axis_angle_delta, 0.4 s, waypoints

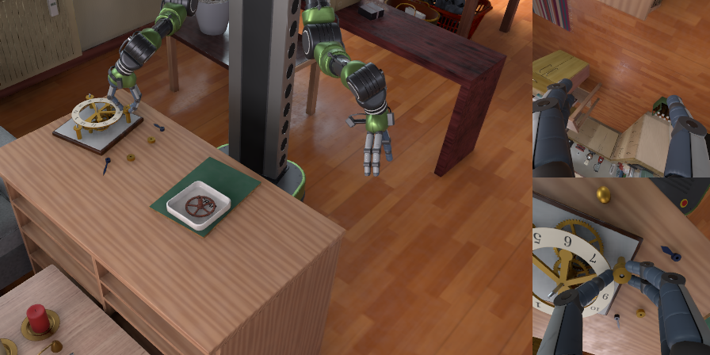R 482 -203 882, 0 1 -100, -44 90 1, 15, tips 0 -18 144, 12 14 145, -12 15 146. L 532 685 1057, 33 34 -88, -94 6 -33, 126, tips 0 75 145, 12 -74 147, -12 -74 147. Base. Camera 1761 930 2073, -67 -32 -67, -46 89 4

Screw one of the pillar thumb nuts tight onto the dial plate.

right position: -0.1 -0.1 0.1; rotation: -0.02 0.01 -1.00 38.3; gripper: 0.2; thumb: 0.0 -0.1 0.0; index: 0.0 -0.1 0.0; middle: 0.0 -0.1 0.0
left position: 0.0 0.0 0.0; rotation: -0.99 0.14 0.00 0.1
base: 0.0 0.0 0.0
